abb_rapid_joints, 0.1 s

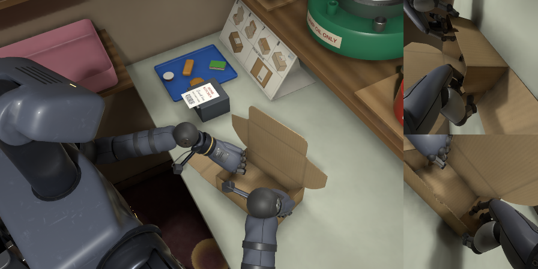R joints 10 21 -30 118 15 -88 20, 435 -122 56, -14 -5 -99, 95 29 -15, 22, tips 17 31 122, 22 92 125, 6 43 70, -10 41 63, -21 39 57. L joints 13 25 -35 105 37 -50 -61, 508 74 30, 58 5 -81, -9 100 -1, 0, tips 16 -37 106, 19 -49 108, 7 -45 62, -10 -43 56, -22 -41 51. Torso joints 755. Base. Camera 42 -448 1064, 35 52 -78, 76 -65 -10
T_ROB_R: MoveAbsJ [10.1,20.9,-29.9,118.3,14.8,-88.4,20.1], vmax, fine, tool0;
T_ROB_R: g_MoveTo 21.7;
T_ROB_R: Set_thumb [17.4,30.8,122.0];
T_ROB_R: Set_index [22.1,91.8,124.9];
T_ROB_R: Set_middle [6.1,43.3,70.2];
T_ROB_R: Set_ring [-9.9,41.0,62.8];
T_ROB_R: Set_little [-21.0,39.2,57.2];
T_ROB_L: MoveAbsJ [12.5,25.1,-35.3,104.6,36.8,-50.3,-60.8], vmax, fine, tool0;
T_ROB_L: g_MoveTo 0.0;
T_ROB_L: Set_thumb [15.6,-36.7,106.4];
T_ROB_L: Set_index [19.4,-49.4,108.1];
T_ROB_L: Set_middle [6.6,-45.4,62.1];
T_ROB_L: Set_ring [-10.3,-43.3,56.1];
T_ROB_L: Set_little [-22.4,-41.4,50.7];
Set_torso [755.1];
Set_base [0.0,0.0,0.0];

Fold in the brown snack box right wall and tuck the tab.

T_ROB_R: MoveAbsJ [9.3,23.5,-29.4,119.5,18.8,-86.7,16.2], vmax, fine, tool0;
T_ROB_R: g_MoveTo 20.2;
T_ROB_R: Set_thumb [16.7,32.3,122.0];
T_ROB_R: Set_index [21.8,90.1,125.2];
T_ROB_R: Set_ring [-10.0,41.2,62.6];
T_ROB_R: Set_little [-21.4,39.2,57.8];
T_ROB_L: MoveAbsJ [12.5,24.9,-35.7,103.2,37.1,-49.7,-61.4], vmax, fine, tool0;
T_ROB_L: Set_thumb [19.6,-55.7,95.4];
T_ROB_L: Set_index [23.3,-33.2,95.0];
T_ROB_L: Set_middle [6.6,-44.6,63.5];
T_ROB_L: Set_ring [-10.4,-43.5,56.2];
T_ROB_L: Set_little [-21.9,-41.4,51.2];
